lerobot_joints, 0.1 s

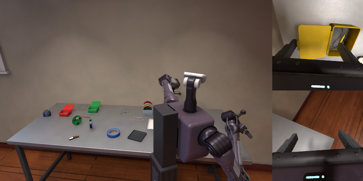R joints 27 8 -39 135 -12 -116 50, 454 -40 1004, 71 0 -71, 0 -100 0, 110. L joints -25 118 -21 63 -61 47 44, 320 698 878, -5 -9 -99, -50 -86 11, 109. Torso joints 636. Base. Camera -533 -810 1733, 29 89 -36, 95 -32 -4
{"right_j1.pos": 26.5, "right_j2.pos": 8.2, "right_j3.pos": -38.6, "right_j4.pos": 134.6, "right_j5.pos": -12.3, "right_j6.pos": -115.6, "right_j7.pos": 50.1, "right_grip.pos": 100, "left_j1.pos": -25.1, "left_j2.pos": 117.5, "left_j3.pos": -20.9, "left_j4.pos": 62.9, "left_j5.pos": -60.9, "left_j6.pos": 47.4, "left_j7.pos": 43.7, "left_grip.pos": 99, "t1.pos": 636.2, "forward.pos": 0.0, "left.pos": 0.0, "turn_left.pos": 0.0}

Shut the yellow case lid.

{"right_j1.pos": 26.5, "right_j2.pos": 8.2, "right_j3.pos": -38.6, "right_j4.pos": 134.5, "right_j5.pos": -12.3, "right_j6.pos": -115.5, "right_j7.pos": 50.1, "right_grip.pos": 100, "left_j1.pos": -23.3, "left_j2.pos": 115.8, "left_j3.pos": -21.1, "left_j4.pos": 65.0, "left_j5.pos": -60.4, "left_j6.pos": 44.1, "left_j7.pos": 44.7, "left_grip.pos": 99, "t1.pos": 636.3, "forward.pos": 0.0, "left.pos": 0.0, "turn_left.pos": 0.0}
